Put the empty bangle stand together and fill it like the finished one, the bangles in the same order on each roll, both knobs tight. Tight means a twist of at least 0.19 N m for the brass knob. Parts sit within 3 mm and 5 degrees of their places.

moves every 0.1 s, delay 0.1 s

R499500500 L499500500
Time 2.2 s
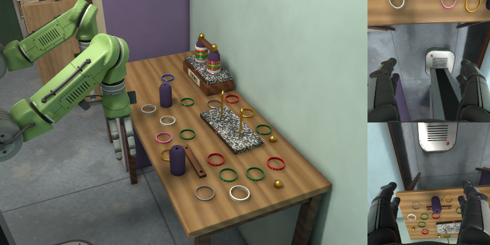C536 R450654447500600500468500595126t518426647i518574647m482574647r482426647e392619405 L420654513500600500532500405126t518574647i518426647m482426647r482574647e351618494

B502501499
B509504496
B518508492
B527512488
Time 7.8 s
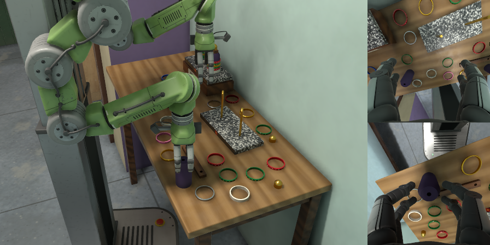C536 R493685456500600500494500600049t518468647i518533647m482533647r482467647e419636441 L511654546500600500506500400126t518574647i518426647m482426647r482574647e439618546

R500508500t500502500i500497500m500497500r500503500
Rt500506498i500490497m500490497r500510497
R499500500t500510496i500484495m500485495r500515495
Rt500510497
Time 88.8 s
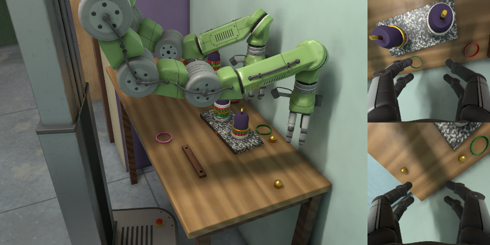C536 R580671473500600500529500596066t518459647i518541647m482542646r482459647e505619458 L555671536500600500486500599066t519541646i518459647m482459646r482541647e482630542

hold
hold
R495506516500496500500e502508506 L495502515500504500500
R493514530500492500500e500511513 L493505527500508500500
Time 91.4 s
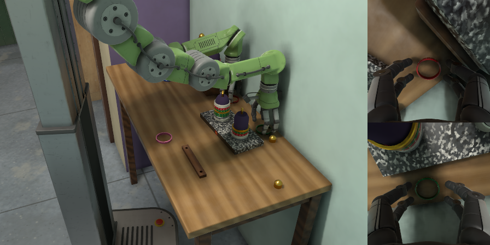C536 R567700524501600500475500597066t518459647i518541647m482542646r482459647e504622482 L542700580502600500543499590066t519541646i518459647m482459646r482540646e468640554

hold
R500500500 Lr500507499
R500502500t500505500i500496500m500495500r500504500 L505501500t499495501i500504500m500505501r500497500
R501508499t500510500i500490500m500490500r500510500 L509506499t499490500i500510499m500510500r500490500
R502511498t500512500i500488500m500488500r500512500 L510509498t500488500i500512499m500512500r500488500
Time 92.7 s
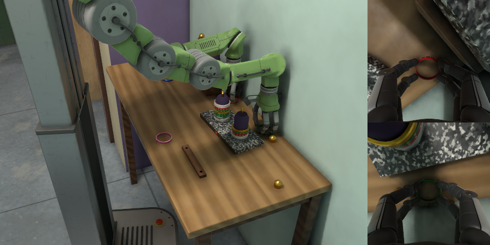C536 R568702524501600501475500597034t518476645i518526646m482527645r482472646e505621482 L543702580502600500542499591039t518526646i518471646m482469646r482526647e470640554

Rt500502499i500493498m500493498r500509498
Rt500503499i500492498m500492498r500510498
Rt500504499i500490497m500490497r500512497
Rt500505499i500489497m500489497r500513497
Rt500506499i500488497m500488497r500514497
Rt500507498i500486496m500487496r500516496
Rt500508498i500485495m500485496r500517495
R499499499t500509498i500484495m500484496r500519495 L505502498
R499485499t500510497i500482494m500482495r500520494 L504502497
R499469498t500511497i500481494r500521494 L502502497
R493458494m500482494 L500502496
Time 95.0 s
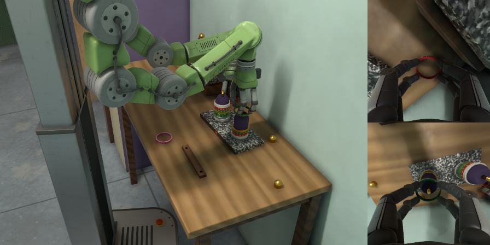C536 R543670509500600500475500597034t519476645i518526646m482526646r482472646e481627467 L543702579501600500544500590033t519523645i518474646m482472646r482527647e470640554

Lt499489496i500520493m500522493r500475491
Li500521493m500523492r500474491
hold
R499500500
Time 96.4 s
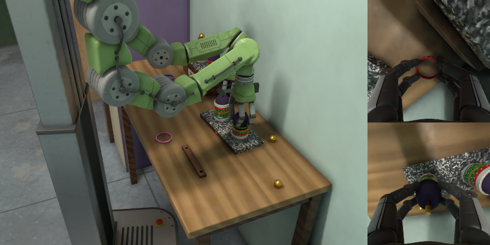C536 R543684509500600500475500597034t519476645i518526646m482526646r482472646e480633466 L543702579501600500544500590032t519522645i518474646m482472646r482527647e470640554

hold
Ri500482494
R500499499t499507498i500487497m500487497r500516496
R500498499t499499500i500497499m500497499r500505499
R499495500t499494501i500504501m500504501r500498500 L498501498
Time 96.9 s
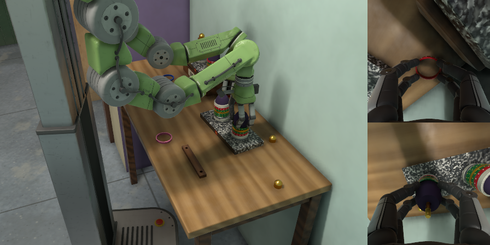C536 R543685509500600500475500597034t519476645i518526646m482526646r482472646e480634466 L543702579501600500544500590032t519522645i518474646m482472646r482527647e470640554

R499482500t499493501i500506501m500505501r500497500 L496486497
R499469499500499500500t500493501i500506501m500506501 L495469495
R495463496500491500500t500497500i500503500m500503500 L494456489t499491497i500519494m500521494r500476492
R489467493500482500500t500499500m500501500 L492453480t499489496i500521492m500523492r500473490
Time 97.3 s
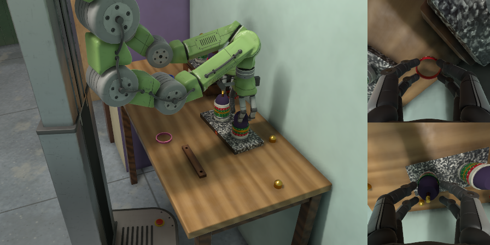C536 R543675509500600500473500596046t518468647i518531647m482531647r482470646e480631466 L542693578500600500544500590032t519522645i518474646m482472646r482527647e469639554

R480487487500476500500t500501500 L491456469i500521493
R473508481500472500500 L490462460
R471518479500470501500 L490465456
R471520480499470501500 L491466455
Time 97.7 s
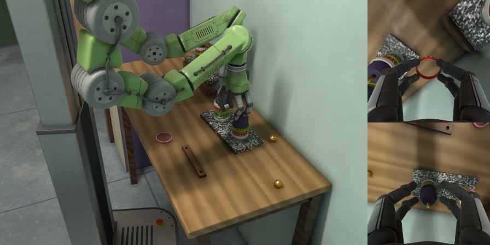C536 R533672503501600501439500579046t518469647i518531646m482531647r482469646e473629462 L538675564501600500544500590032t519522645i518474646m482472646r482527647e465634550

R472520481499470500500 L492467455
R472520481500470500500 L494470453
R471520481500471500500 L497481449
R471521481500471500500 L501493445
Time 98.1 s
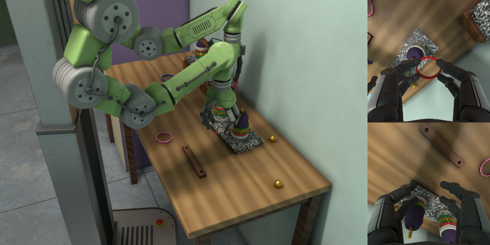C536 R521681494500600500410500543046t518469647i518531646m482531647r482469646e460632453 L536662544500600500544500590031t519522645i518474646m482472646r482527647e463627546

R472521481500471500500 L505498444
R472521481500470500500 L509500444
R471520481500470500500 L512502446
R472520482499471500500e473495482 L513506451
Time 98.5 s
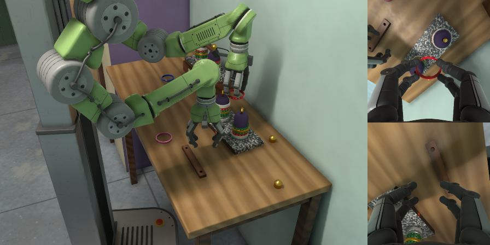C536 R509690486500600501400500499046t518469647i518531646m482531647r482469646e447634444 L539662520500600500544500590031t519522645i518474646m482472646r482527647e468627540

R478521486499475500500 L509516468
R485520491500480501500 L503523486
R492512496500488500500 L500516496
Lt499492497i500517494m500520494r500477492
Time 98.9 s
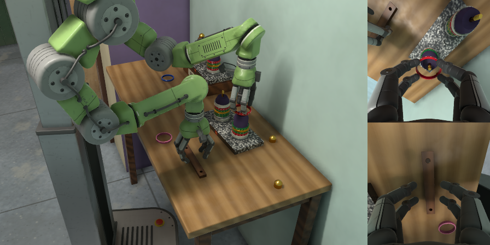C536 R501699480499600500406500465046t518469647i518531646m482531647r482469646e438633437 L543670509499600500543500590031t519522645i518474646m482472646r482527647e475632534

R499500501500500500500 Lt499494498i500514496m500516495r500480494
hold
hold
hold
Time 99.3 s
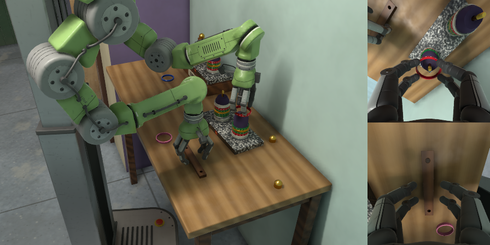C536 R501699480500600500407500464046t518469647i518531646m482531647r482469646e437633437 L543670509500600500543500590032t519522645i518474646m482472646r482527647e475633534

L499500500
Re500506500 L499500500e495477502
Le495477502
hold
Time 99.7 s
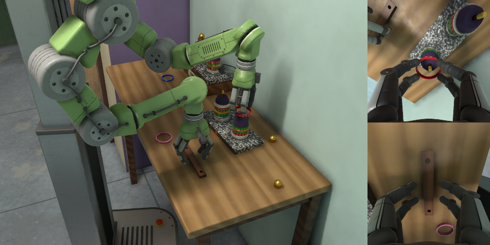C536 R501699480500600500407500464046t518469647i518531646m482531647r482469646e437634437 L543670508500600500543500590032t519522645i518474646m482472646r482527647e475633534

hold
R500507500t500503500i500498500m500497500r500502500 L500514501
R500513500t500508500i500492500m500492500r500508500 L500528502e496512502
R500510500t500512500i500488500m500488500r500511500 L500529502
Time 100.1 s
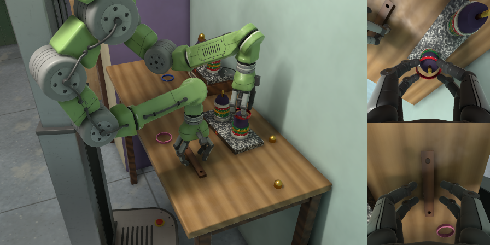C536 R501702480500600500407500464044t518471647i518530646m482530647r482470646e437635437 L543675509500600500543500590032t519522645i518474646m482472646r482528647e475635534

Rt500512500i500488500m500488500r500511500 L499523501t499492498i500516495m500517495r500478493
Rt500511500i500488500m500488500r500511500 L499516500t499490497i500520494m500515496r500477492
Rt500503499i500496499m500495499r500504499 L499512500t499488496i500522492m500517495r500474490
Rt500508496i500488495m500489495r500511496
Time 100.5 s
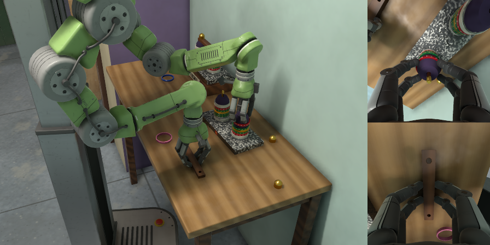C536 R500703480500600500407500464020t518482647i518519647m482518647r482481647e437636437 L543680509501600500543500590034t519523645i518473646m482477644r482526647e474638535

Rt500514494i500480491m500481491r500519492 Lt499488497
Rt500516493i500478490m500479490r500521491
Ri500479491m500480491
hold
hold
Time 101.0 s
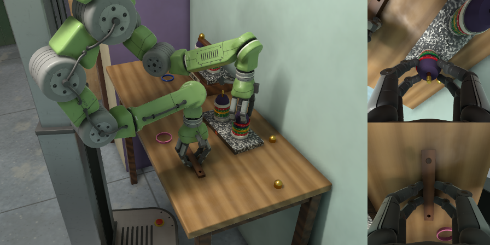C536 R500703480500600500407500464018t518483646i518518646m482517646r482482646e437636437 L543680509501600500543500590034t519523644i518473646m482477643r482526647e474638535

R503500500
R504500500
hold
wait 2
L499508500t500493498i500514496m500511498r500484495
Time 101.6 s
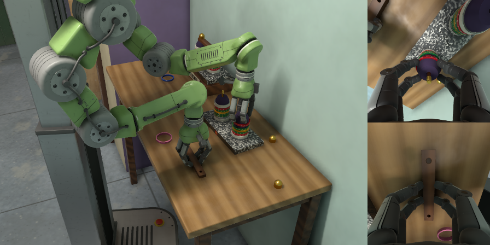C536 R501703480500600500407500464018t518483646i518518646m482517646r482482646e438636438 L543680509501600500543500590034t519523644i518473646m482477643r482526647e474638535

L499504500t500499500i500502500m500502500r500497500
L499502500t500501500i500499500m500499500r500501500
R501497500 L499497501t500502500i500498500m500498500r500502500
R500483501 L499484501t500502500i500497500m500498500r500503500
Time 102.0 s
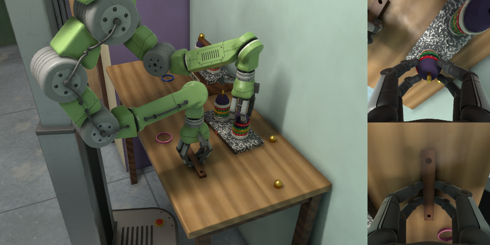C536 R502703480500600500407500464018t518483646i518518646m482517646r482482646e438636438 L543679509500600500543500590035t519524644i518473647m482477644r482527647e474638535

R500468502 L499470503t500502500i500496500m500498500r500503500
R507461511500499500500 L497466515500498500500t499508501i500492500m500491501r500509499
R516462522500498500500 L495472531500496500500t499514502i500488500m500486502r500512499
R524468531499498500500 L495484543500496500500m500487502
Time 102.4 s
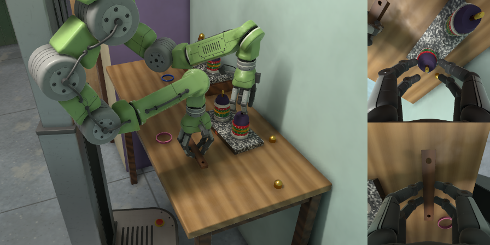C536 R503692482500600501407500464018t518483646i518518646m482517646r482482646e440633439 L543669512500600500542500591043t519528645i518469647m482473644r482531647e474632535

R529473537499498500500 L495494551500496500500t500508501m500491502r500506500
R531475539500498500500 L496499553500496501500
R531475538500498500500 L495501553500496501500
R530476537500498500500 L494503552501496500500
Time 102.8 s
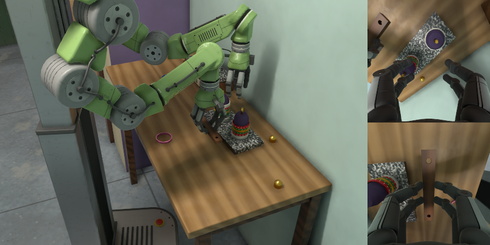C536 R515679497500600500408500461018t518483646i518518646m482517646r482482646e456630450 L541665532500600499537501593065t519540646i518459647m482460647r482541647e469629542

R529476537501498500500 L494505551501497500500
R530476537 L494509550501497500500
R529479535501499499500 L495513547501496500500
R524489529501498499500 L496513539501496500500
